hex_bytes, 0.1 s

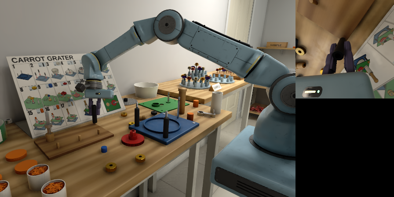R -210 270 734, 0 94 -34, -100 0 2, 16. Camera 328, 0 28 96, 100 -2 0

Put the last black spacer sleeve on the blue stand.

7FD6F8779800800800DFC
